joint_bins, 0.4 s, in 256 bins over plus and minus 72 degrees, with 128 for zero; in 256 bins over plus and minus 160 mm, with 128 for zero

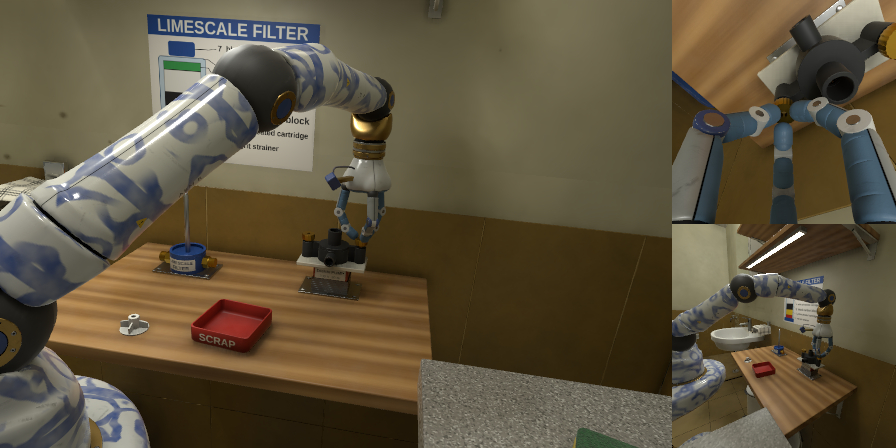R joints 53 49 29 54 -23 81 -41, 514 -388 124, 0 -1 -100, 98 20 -1, 11, tips 0 -12 144, 14 7 145, -11 5 144. Torso joints 454. Base. Camera -298 -274 414, 95 -7 -32, -5 -100 7

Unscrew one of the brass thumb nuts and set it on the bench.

133 130 140 128 119 130 54 53 128 128 128 128 128 128 128 128 128 128 128 128 128
